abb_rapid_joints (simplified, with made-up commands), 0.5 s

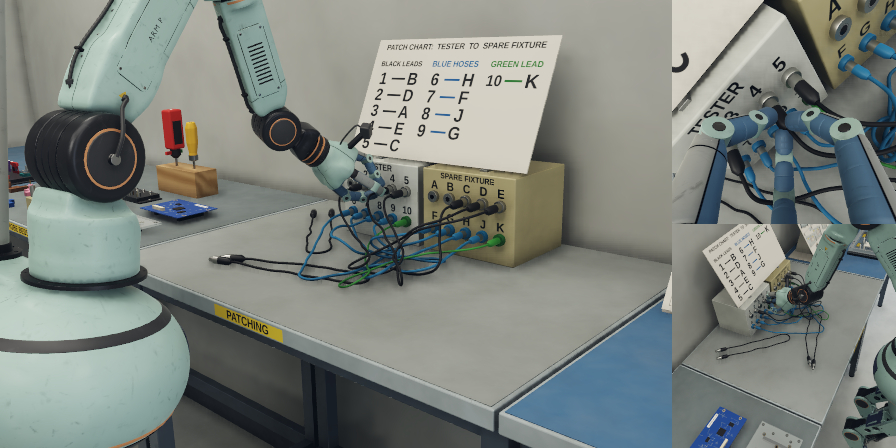R joints -6 22 130 -150 37 -38, 543 -11 115, 79 -21 -57, -61 -27 -74, 8, tips 0 -16 147, 9 5 143, -9 5 143. Torso joints 272. Base. Camera -468 -923 415, 68 69 -26, 70 -71 -4
MoveAbsJ [-6.4,22.4,129.6,-149.8,37.2,-37.8], v10, fine, tool0;
g_MoveTo 8.3;
Set_thumb [0.0,-15.9,147.2];
Set_index [8.8,5.0,143.0];
Set_middle [-9.0,5.4,143.0];
Set_torso [271.9];
Set_base [0.0,0.0,0.0];

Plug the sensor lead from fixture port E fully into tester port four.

MoveAbsJ [-6.4,22.5,130.2,-150.7,38.3,-36.9], v10, fine, tool0;
g_MoveTo 33.7;
Set_thumb [0.0,-21.2,146.7];
Set_index [24.3,14.1,148.2];
Set_middle [-23.9,13.5,148.3];
Set_base [0.6,0.1,0.0];
